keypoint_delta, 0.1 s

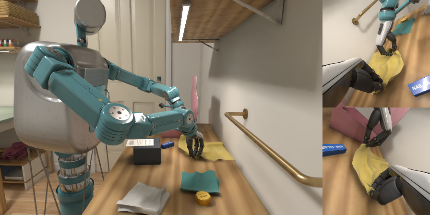R 146 364 798, 3 100 2, 69 -3 72, 6, tips 16 38 122, 21 58 124, 4 60 124. L 128 316 953, 1 100 -1, -78 1 62, 0, tips 15 -37 126, 22 -49 125, 4 -50 126. Base. Camera 378, 0 19 98, 100 0 0

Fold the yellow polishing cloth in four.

R497491498502500504498500496t500500500i500499500m500499500 L500500500t501485495i499507498m501506497 B500500500
